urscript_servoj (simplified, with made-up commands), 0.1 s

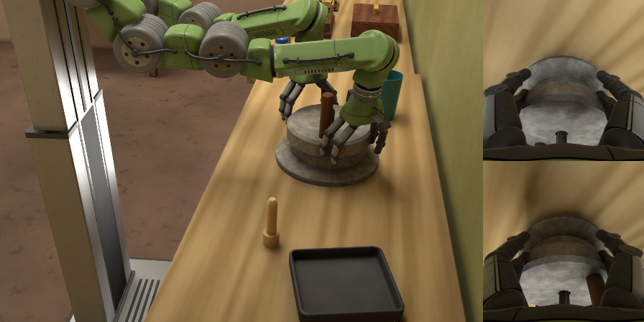R joints 0 33 43 22 142 126 -74, 640 -174 1012, -7 11 -99, -86 -50 0, 102, tips 18 -59 147, 18 59 147, -18 67 145, -18 -67 145. L joints -21 1 65 42 50 -130 -81, 539 4 1013, 5 -8 -100, 87 50 0, 101, tips 18 59 146, 18 -58 147, -18 -67 145, -18 66 145. Torso joints 824. Base. Camera 483 -1227 1646, -8 84 -54, 100 9 -1
right: servoj([0.0063, 0.5722, 0.7441, 0.3835, 2.4776, 2.2008, -1.2936])
right: rq_move(49)
right: set_thumb([0.018, -0.059, 0.147])
right: set_index([0.018, 0.059, 0.147])
right: set_middle([-0.018, 0.067, 0.145])
right: set_ring([-0.018, -0.067, 0.145])
left: servoj([-0.3721, 0.0169, 1.1286, 0.7401, 0.8811, -2.2712, -1.4090])
left: rq_move(50)
left: set_thumb([0.018, 0.059, 0.146])
left: set_index([0.018, -0.058, 0.147])
left: set_middle([-0.018, -0.067, 0.145])
left: set_ring([-0.018, 0.066, 0.145])
set_torso([0.824])
set_base([0.000, 0.000, 0.0000])

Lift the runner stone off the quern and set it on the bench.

right: servoj([-0.0124, 0.5465, 0.7818, 0.3850, 2.4818, 2.2468, -1.3051])
right: set_thumb([0.018, -0.058, 0.147])
right: set_middle([-0.018, 0.017, 0.145])
right: set_ring([-0.018, -0.018, 0.145])
left: servoj([-0.3856, 0.0222, 1.1446, 0.7562, 0.8949, -2.2517, -1.4092])
left: rq_move(49)
left: set_index([0.018, -0.059, 0.147])
left: set_middle([-0.018, -0.022, 0.145])
left: set_ring([-0.018, 0.021, 0.144])
set_torso([0.825])
set_base([0.000, 0.000, 0.0002])
